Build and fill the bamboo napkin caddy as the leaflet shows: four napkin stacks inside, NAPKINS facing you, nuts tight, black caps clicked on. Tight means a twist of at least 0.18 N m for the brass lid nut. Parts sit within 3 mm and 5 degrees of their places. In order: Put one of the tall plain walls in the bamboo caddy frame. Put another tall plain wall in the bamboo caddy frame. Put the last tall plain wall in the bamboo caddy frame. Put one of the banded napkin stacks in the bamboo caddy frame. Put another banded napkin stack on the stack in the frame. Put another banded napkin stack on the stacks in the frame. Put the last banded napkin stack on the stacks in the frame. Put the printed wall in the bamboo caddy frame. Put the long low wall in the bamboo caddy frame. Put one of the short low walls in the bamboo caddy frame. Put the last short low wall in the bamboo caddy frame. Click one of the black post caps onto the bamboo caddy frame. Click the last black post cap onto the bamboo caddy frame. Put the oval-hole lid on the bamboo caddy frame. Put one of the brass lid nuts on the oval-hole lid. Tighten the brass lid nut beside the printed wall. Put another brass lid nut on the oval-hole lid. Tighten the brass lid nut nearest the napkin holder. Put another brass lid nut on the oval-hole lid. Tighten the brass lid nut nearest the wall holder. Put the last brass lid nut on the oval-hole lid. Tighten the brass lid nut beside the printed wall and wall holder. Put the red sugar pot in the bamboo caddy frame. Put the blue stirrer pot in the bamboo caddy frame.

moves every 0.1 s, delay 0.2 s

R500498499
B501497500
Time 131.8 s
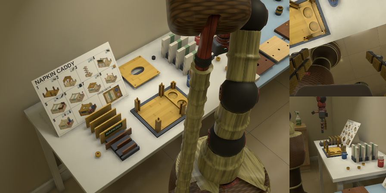C549 R577796545500600499592501540132e569662463

B503489500
B505479500
B508468499
B511458499
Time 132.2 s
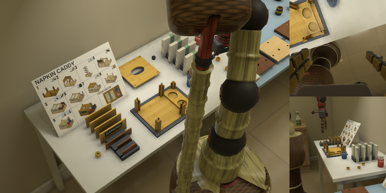C549 R578796546500600499592500540132e571662465

R503500500 B513450499
B514444499
B515439498
B516436498
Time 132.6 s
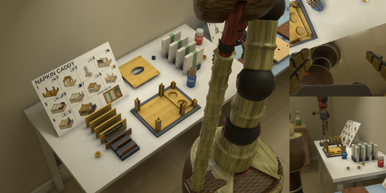C549 R595796559500600499592501540132e585662476

B517435499
B516436499
B515439498
B514444498
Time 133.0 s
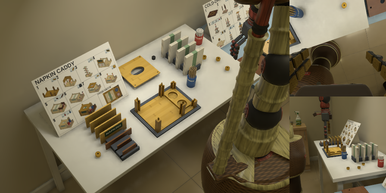C549 R618796576500600499592501539132e607662493

B513450499
B511458500
B508468499
B505479499
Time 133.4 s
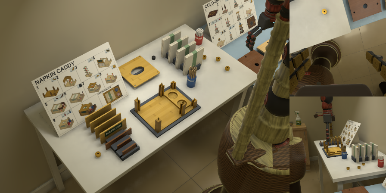C549 R638796591499600499592501539132e627662508

B503490500
hold
hold
hold
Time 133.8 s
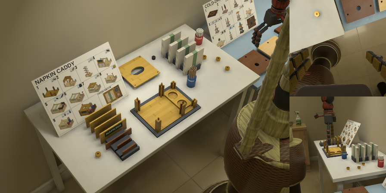C549 R644796596499600499592501539132e635662514

hold
hold
hold
hold
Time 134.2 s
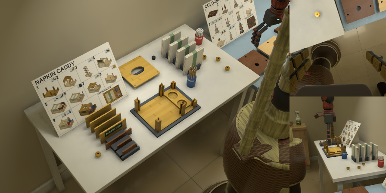C549 R644796596500600499592501539132e635662514

R483500491500496500460
R466503483500491500460
R453504478501488500460
R447504475501486500500
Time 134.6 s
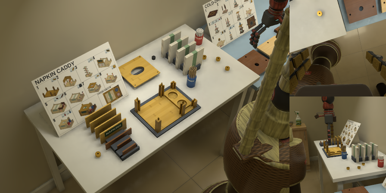C549 R639797593500600499590501543132e634662513

R444505473500484501460
R444506473499484501460
R445506474499484501460
R445506475500484502460
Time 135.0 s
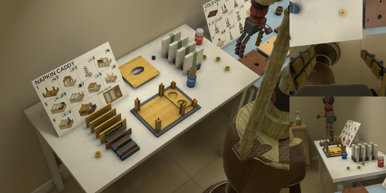C549 R617800583501600500579499561108e628661507

R445505474500484502460
R445505473499485502460
R445506474499485502460
R445506474499484502460
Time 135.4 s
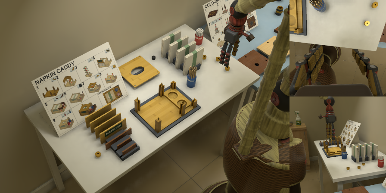C549 R593803572502600500563499578071e622660503

R445506474499484502500
R445505474500484502500
R445505474500484502500
R445505474499484502500
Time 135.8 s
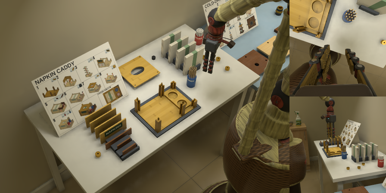C549 R569806561502600500543499590035e614662502

R445506474499484502500
R445506474499484502500
R446505474499485502500
R446505475499485502500
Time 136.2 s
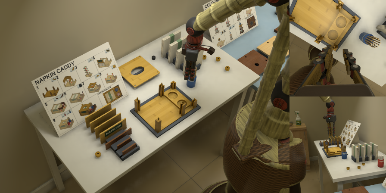C549 R545809549501600500521499598026e603664503

R446505474499484501500
R445505474500484501500
R445505475500484502500
R446506474499484502500
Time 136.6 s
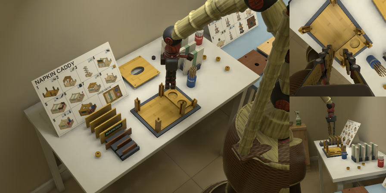C549 R521812538502600500498500600026e589669502

R446506474499484501500
R445506475500484501500
R445507475500484502500
R446508475499484502500
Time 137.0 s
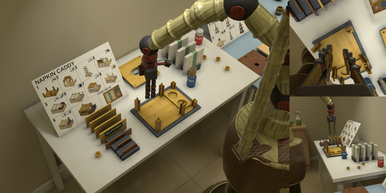C549 R498815527502600500474500597026e574676500

R447510475499484501500
R448513475500485501500
R450519477500485502500
R456522479500485502500
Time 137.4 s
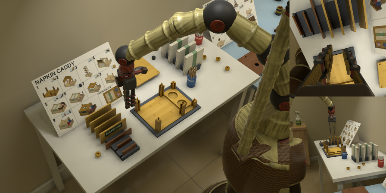C549 R474820516502600500452501588026e558686497

R470524486500488502500
R484521492500493502500
R495512497
R500502500500499501500
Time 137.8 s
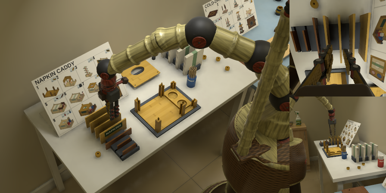C549 R458830508501600500437500577026e545700493

R501498501
hold
hold
hold
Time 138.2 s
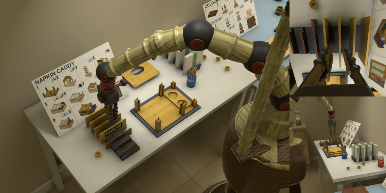C549 R457832508500600500435500576026e543703493

R502497499
R502496499
hold
hold
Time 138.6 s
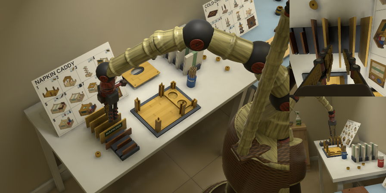C549 R457832508500600500435500576026e543703493

hold
R500510502
R499520504
R500524503
R500517501
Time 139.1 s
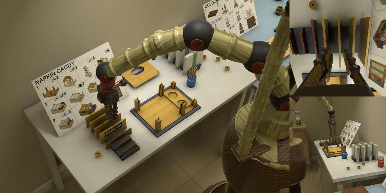C549 R456833508500600500435500576026e542704493

R502508500
R502501500500500501500
hold
hold
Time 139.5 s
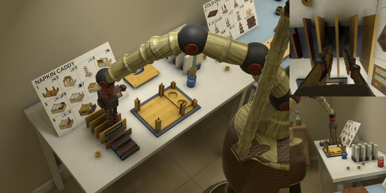C549 R456842509500600500435500576026e539709494

R501498499500500500474
hold
hold
hold
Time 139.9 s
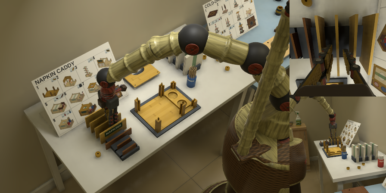C549 R456842509500600500435500576026e539709495

hold
hold
hold
hold
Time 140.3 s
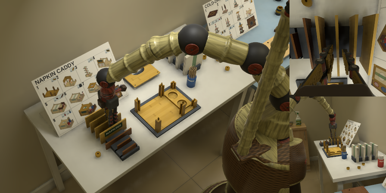C549 R456842509500600500435500576019e539709495

hold
hold
R501495500
R501480500
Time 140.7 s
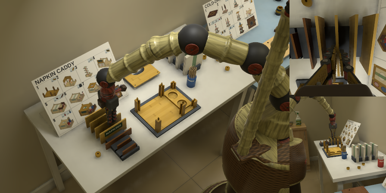C549 R456842509500600500436500576005e539709495

R501462499
R502448499
R504445499500501500500
R505450501500506500500
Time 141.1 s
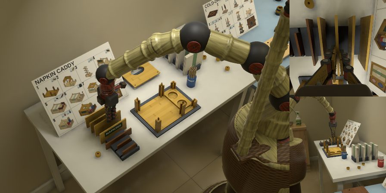C549 R456835509500600500436500576005e542704494

R508458502500512499500
R515464503499521499500
R522467504499528500500
R530473505500531500500
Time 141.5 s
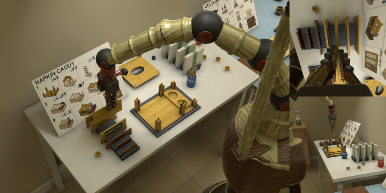C549 R458814510499600500443499582005e549693493

R535479506500532500500
R537486506499533499500
R537490507499533499500
R538495507500532499500
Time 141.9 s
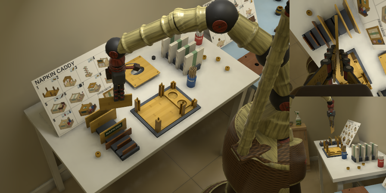C549 R469803512499600500484500599005e561682493

R539497508500532500500
R540501507500532500500
R539505507499532499500
R535512506499530499500
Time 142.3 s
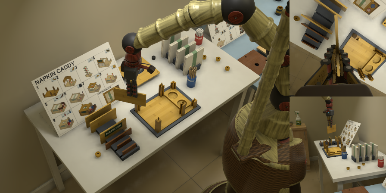C549 R485801516499600500532500595005e572675494

R529519505500527499500
R519523503500519500500
R511523501500509500500
R505514500501503500500
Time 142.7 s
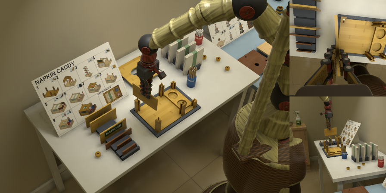C549 R500807519500600500570500571005e579672495

hold
hold
hold
hold
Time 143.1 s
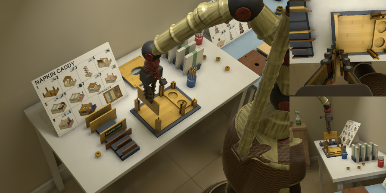C549 R502814519500600500576500565005e577674496

hold
R499500500500501499500
R498501501
R499501500500501499500
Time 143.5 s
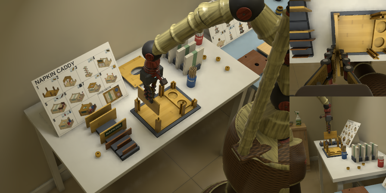C549 R502813519500600500576500565005e577674496

R500502500
R502510499
R502517499
R502516500
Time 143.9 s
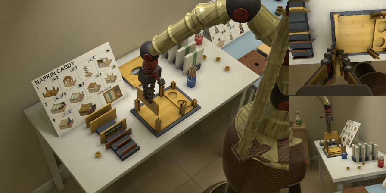C549 R501815520501600500577499564005e575675496

R501509500
R502504499
R502500499
hold
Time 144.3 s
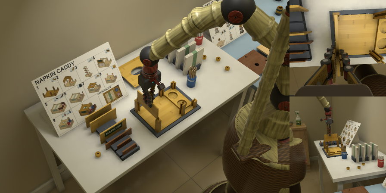C549 R501822520501600500577499564005e572678497

hold
R502512500
R502526499
R502534499
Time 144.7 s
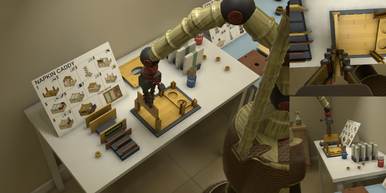C549 R501822520501600500577499564005e572678497

R501531499
R502525499
R502517499
R502508499
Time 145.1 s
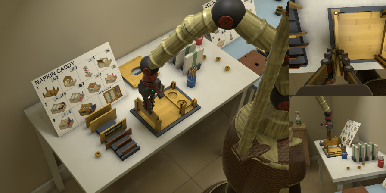C549 R501835520502600500577498563005e565685499

hold
hold
R502499500500500500520
hold
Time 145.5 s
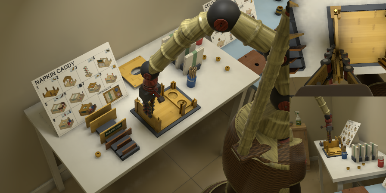C549 R501840520501600500577499564005e562688500

hold
hold
hold
hold
R501495499
